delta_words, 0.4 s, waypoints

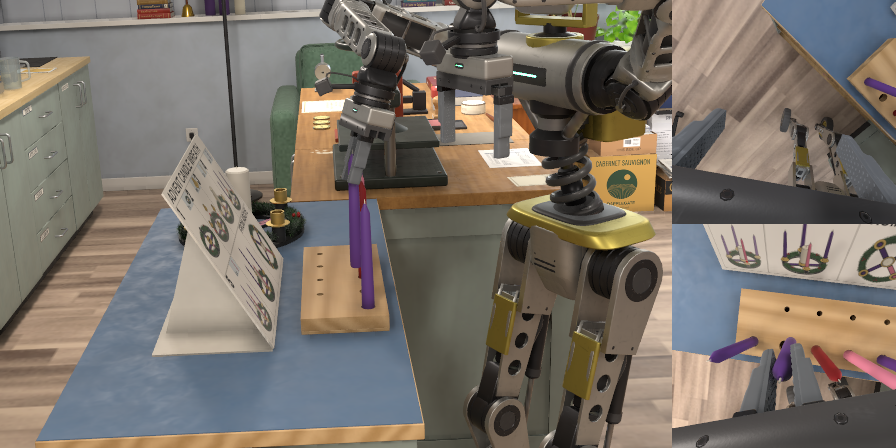R 9 414 1573, -29 95 -11, -36 0 93, 15. L 178 303 1311, 0 100 0, -50 0 87, 110. Base. Camera 1507, -1 30 95, 100 4 0

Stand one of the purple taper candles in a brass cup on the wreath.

R left 96 up 65 away 102 cw 4 close 15 L right 0 B500500500
